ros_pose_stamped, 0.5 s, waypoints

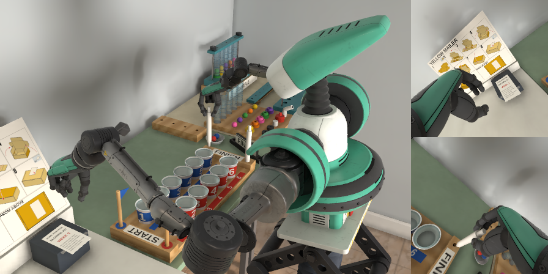R 537 -322 199, 2 2 -100, 99 11 2, 13, tips 16 32 124, 23 61 125, 6 60 124, -10 41 61, -22 40 55. L 491 435 311, 5 0 -100, -100 -1 -5, 28, tips 15 -25 124, 24 -68 125, 6 -69 125, -10 -40 66, -21 -39 59. Base. Camera -240 1103 998, 42 -76 -49, -87 -50 2
right_pose: {position: {x: 0.5374, y: -0.3222, z: 0.1991}, orientation: {x: -0.667, y: -0.745, z: -0.013, w: 0.001}}
right_gripper: {position: 0.0130}
right_thumb: {thumb_x: 0.0160, thumb_y: 0.0324, thumb_z: 0.1240}
right_index: {index_x: 0.0235, index_y: 0.0611, index_z: 0.1254}
right_middle: {middle_x: 0.0063, middle_y: 0.0597, middle_z: 0.1243}
right_ring: {ring_x: -0.0097, ring_y: 0.0411, ring_z: 0.0610}
right_little: {little_x: -0.0216, little_y: 0.0401, little_z: 0.0555}
left_pose: {position: {x: 0.4914, y: 0.4347, z: 0.3108}, orientation: {x: -0.712, y: 0.702, z: -0.017, w: 0.020}}
left_gripper: {position: 0.0282}
left_thumb: {thumb_x: 0.0149, thumb_y: -0.0252, thumb_z: 0.1244}
left_index: {index_x: 0.0237, index_y: -0.0682, index_z: 0.1252}
left_middle: {middle_x: 0.0060, middle_y: -0.0685, middle_z: 0.1254}
left_ring: {ring_x: -0.0098, ring_y: -0.0402, ring_z: 0.0659}
left_little: {little_x: -0.0214, little_y: -0.0392, little_z: 0.0592}
base: {forward: 0.0000, left: 0.0000, turn_left: 0.000}

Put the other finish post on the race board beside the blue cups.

right_pose: {position: {x: 0.5351, y: -0.3208, z: 0.1982}, orientation: {x: -0.667, y: -0.745, z: -0.031, w: 0.010}}
right_gripper: {position: 0.0000}
right_thumb: {thumb_x: 0.0151, thumb_y: 0.0355, thumb_z: 0.1231}
right_index: {index_x: 0.0230, index_y: 0.0586, index_z: 0.1248}
right_middle: {middle_x: 0.0062, middle_y: 0.0584, middle_z: 0.1243}
right_ring: {ring_x: -0.0098, ring_y: 0.0411, ring_z: 0.0613}
right_little: {little_x: -0.0214, little_y: 0.0402, little_z: 0.0555}
left_pose: {position: {x: 0.4912, y: 0.4346, z: 0.3109}, orientation: {x: -0.712, y: 0.702, z: -0.018, w: 0.020}}
left_gripper: {position: 0.0281}
left_thumb: {thumb_x: 0.0150, thumb_y: -0.0251, thumb_z: 0.1244}
left_middle: {middle_x: 0.0059, middle_y: -0.0686, middle_z: 0.1254}
left_ring: {ring_x: -0.0098, ring_y: -0.0405, ring_z: 0.0652}
left_little: {little_x: -0.0216, little_y: -0.0397, little_z: 0.0584}
